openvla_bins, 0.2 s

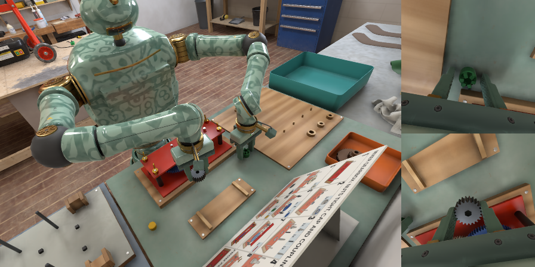R -9 121 634, 13 74 66, -88 39 -27, 44. L 166 69 763, 12 74 66, -77 49 -41, 48. Base. Camera 585, -12 -74 -66

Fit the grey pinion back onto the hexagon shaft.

120 107 117 131 149 146 81 128 128 128 128 128 128 111 128 128 128
